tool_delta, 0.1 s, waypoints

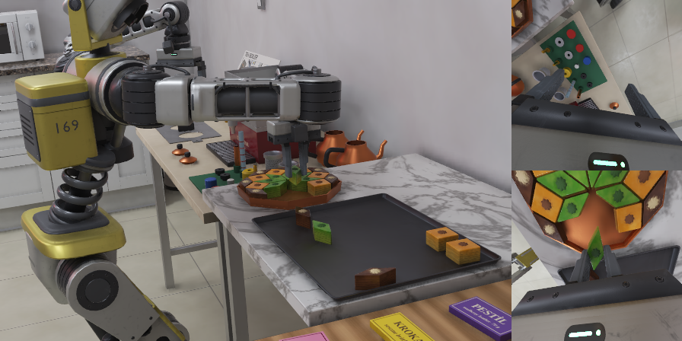R 60 447 1460, 0 100 -1, 95 0 32, 25. L -217 307 1781, 0 100 0, -92 0 40, 110. Base. Camera 528, -2 29 96, 100 7 0

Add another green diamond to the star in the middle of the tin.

R540498508499501502498 L500500500500500502500 B500500500
